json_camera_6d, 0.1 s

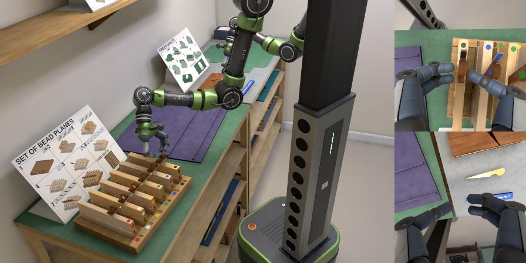R 171 -355 1946, -3 79 61, 49 -52 70, 24, tips 0 -21 129, 12 20 130, -12 20 130. L -139 90 1363, 47 81 35, -47 56 -68, 23, tips 0 22 129, 12 -18 130, -12 -18 130. Base. Camera 972, -8 -83 -55
{"right": {"position": [0.171, -0.355, 1.946], "rotation": [-0.871, -0.321, 0.372, 0.490, -0.516, 0.702], "gripper": 0.024, "thumb": [0.000, -0.021, 0.129], "index": [0.012, 0.020, 0.130], "middle": [-0.012, 0.020, 0.130]}, "left": {"position": [-0.139, 0.090, 1.363], "rotation": [0.748, -0.153, -0.645, -0.471, 0.562, -0.680], "gripper": 0.023, "thumb": [0.000, 0.022, 0.129], "index": [0.012, -0.018, 0.130], "middle": [-0.012, -0.018, 0.130]}, "base": [0.000, 0.000, 0.000]}

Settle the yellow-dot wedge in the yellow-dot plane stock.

{"right": {"position": [0.171, -0.355, 1.946], "rotation": [-0.871, -0.321, 0.372, 0.490, -0.516, 0.702], "gripper": 0.024, "thumb": [0.000, -0.022, 0.129], "index": [0.012, 0.020, 0.130], "middle": [-0.012, 0.020, 0.130]}, "left": {"position": [-0.142, 0.037, 1.354], "rotation": [0.746, -0.148, -0.649, -0.480, 0.556, -0.679], "gripper": 0.056, "thumb": [0.000, 0.039, 0.138], "index": [0.012, -0.035, 0.137], "middle": [-0.012, -0.035, 0.137]}, "base": [0.000, 0.000, 0.000]}
